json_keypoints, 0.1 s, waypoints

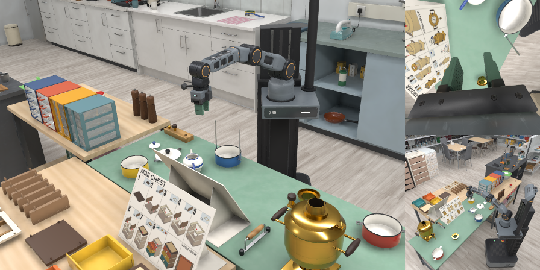R 546 -381 1077, 0 0 -100, -92 39 0, 39. Base. Camera 2240 -155 1816, -88 -12 -45, -11 99 -6
{"arm": {"points": [546.1, -381.6, 1196.5, 573.2, -392.8, 1076.5, 519.3, -369.6, 1076.5]}, "base": [0.0, 0.0, 0.000]}

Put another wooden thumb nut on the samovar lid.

{"arm": {"points": [546.8, -380.7, 1195.5, 573.9, -391.9, 1075.5, 519.8, -369.0, 1075.5]}, "base": [-19.1, 0.1, -0.015]}
